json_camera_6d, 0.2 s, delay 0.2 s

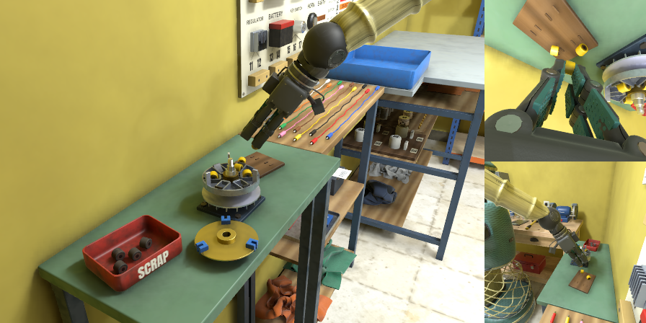R 28 -59 869, -56 68 48, -20 45 -87, 13. Camera 1294, -1 -89 -46
{"arm": {"position": [0.028, -0.059, 0.869], "rotation": [0.805, 0.583, 0.113, -0.201, 0.446, -0.872], "gripper": 0.013}}

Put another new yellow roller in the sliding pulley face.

{"arm": {"position": [-0.012, -0.076, 0.796], "rotation": [0.728, 0.589, -0.351, -0.622, 0.352, -0.700], "gripper": 0.000}}
